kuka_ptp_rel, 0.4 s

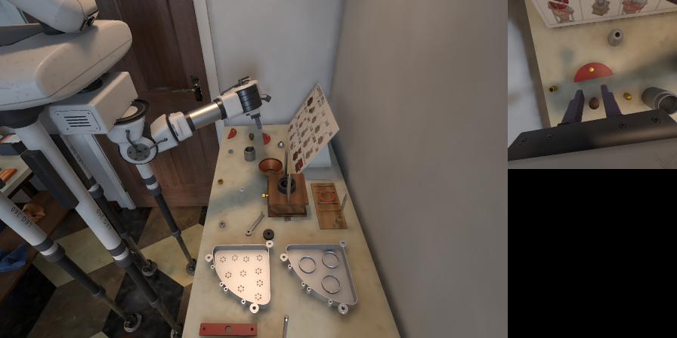R joints -22 99 -110 82 -92 74 97, 587 513 95, 24 2 -97, 13 -99 2, 32. Torso joints 667. Base. Camera 622 -595 786, -5 74 -67, 100 2 -5

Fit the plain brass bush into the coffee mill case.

PTP_REL {A1 -13.61, A2 -5.72, A3 -2.73, A4 -17.99, A5 -5.03, A6 -3.29, A7 -7.23}
